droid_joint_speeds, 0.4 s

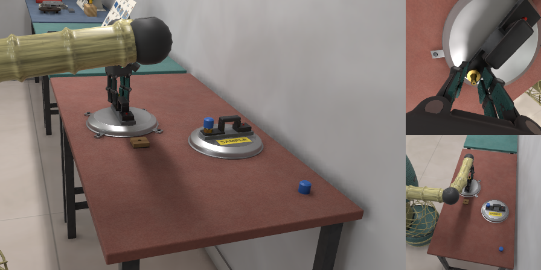R joints 99 15 80 99 -83 -81 158, 673 145 73, 0 0 -100, -97 -25 0, 33. Torso joints 577. Camera 130 -1344 605, 48 79 -39, 87 -49 7

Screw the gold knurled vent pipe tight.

[-0.01, 0.01, 0.04, 0.00, 0.00, -0.04, -0.79, 0.71, -0.001]
